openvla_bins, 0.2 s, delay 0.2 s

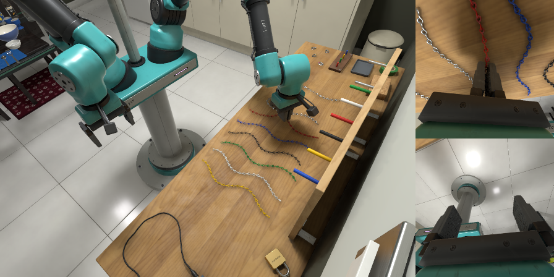R -260 -25 654, 9 62 78, -72 58 -39, 94. L 272 -83 848, 12 63 77, -91 37 -16, 6. Camera 1472, -9 -62 -78

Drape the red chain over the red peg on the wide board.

128 128 128 128 128 128 255 126 108 97 125 154 135 1
